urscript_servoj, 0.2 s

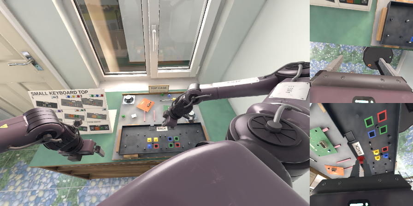R joints 73 86 -105 125 -41 -14 74, 369 -275 120, 26 26 -93, -69 72 1, 11. L joints 105 32 -121 114 -64 2 139, 404 123 174, 0 0 -100, -50 -86 0, 110. Torso joints 768. Base. Head -33 51. Camera 118 -43 733, 52 -34 -78, -55 -84 0
servoj([1.2694, 1.5034, -1.8404, 2.1793, -0.7196, -0.2448, 1.2997]) # right
rq_move(230) # right
servoj([1.8246, 0.5626, -2.1189, 1.9970, -1.1105, 0.0317, 2.4274]) # left
rq_move(0) # left
set_torso([0.768])
set_base([0.000, 0.000, 0.0000])
set_head([-0.5798, 0.8915])

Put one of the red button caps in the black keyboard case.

servoj([1.3804, 1.4541, -2.0491, 2.2529, -0.6252, -0.3062, 1.2186]) # right
rq_move(236) # right
set_base([0.000, 0.000, -0.0002])
